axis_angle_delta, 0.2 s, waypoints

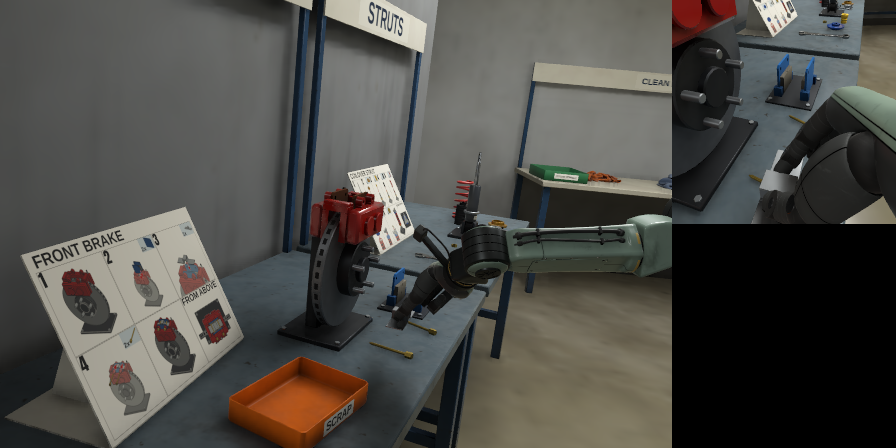R 546 205 840, 53 23 -82, 40 -92 0, 6, tips 20 38 148, 22 73 150, 8 54 76, -14 52 67. Base. Camera -88 1060 1241, 69 -69 -22, -69 -71 9

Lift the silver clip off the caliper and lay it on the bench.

position: -0.7 0.7 -5.0; rotation: -0.03 0.17 -0.99 2.0; gripper: 0.0; thumb: 0.2 1.7 -0.5; index: 0.2 -1.8 -0.6; middle: 0.0 0.0 0.0; ring: 0.0 -0.1 0.1
base: 0.0 0.0 0.0
